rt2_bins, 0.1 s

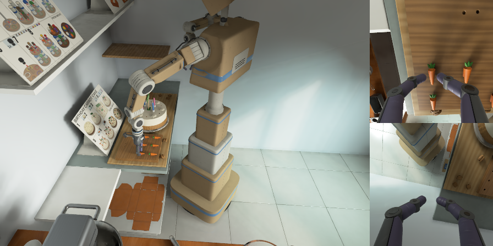R 359 -176 1111, 1 0 -100, 72 69 1, 19, tips 0 -18 146, 0 17 146. L 180 551 891, 0 0 -100, 54 -84 0, 20, tips 0 19 146, 0 -17 146. Base. Camera -593 1195 1893, 45 -64 -62, -80 -59 3

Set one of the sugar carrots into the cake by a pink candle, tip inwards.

0 128 128 128 128 128 128 216 128 128 128 128 128 128 128 128 127 128 128 128 222 128 128 128 128 128 128 128 128 128
